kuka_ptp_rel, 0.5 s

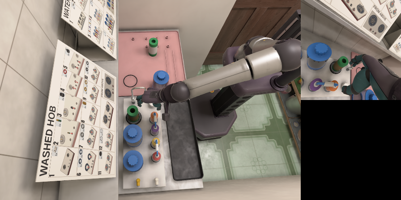R joints -58 44 -47 89 5 33 48, 611 185 1044, 0 0 -100, 91 -42 0, 73, tips 15 3 124, 24 91 125, 6 91 125, -10 40 66, -22 39 59. Torso joints 747. Base. Camera 678 491 1881, -8 -37 -92, -99 14 3

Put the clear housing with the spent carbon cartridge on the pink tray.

PTP_REL {A1 7.35, A2 16.78, A3 0.72, A4 -33.19, A5 3.17, A6 20.93, A7 11.70}
GRIP(73.6)
